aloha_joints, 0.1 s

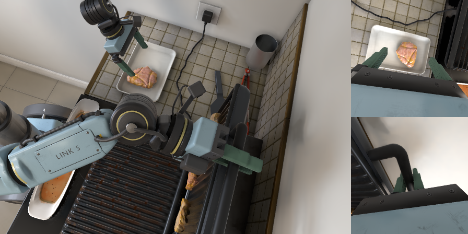R joints 82 17 -53 46 7 -48 -39, 804 -276 441, 94 -25 -22, 21 -6 98, 18. L joints 96 31 -125 95 57 -41 70, 558 147 115, 51 -14 -85, -27 -96 0, 110. Torso joints 451. Camera 646 -389 883, 6 40 -92, 100 4 8
[1.675, 0.548, -2.174, 1.664, 1.000, -0.709, 1.220, 1.00, 1.429, 0.291, -0.928, 0.811, 0.120, -0.839, -0.681, 0.17, 0.451]

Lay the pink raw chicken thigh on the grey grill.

[1.614, 0.516, -2.168, 1.585, 0.978, -0.681, 1.219, 1.00, 1.430, 0.278, -0.932, 0.767, 0.106, -0.802, -0.672, 0.01, 0.451]
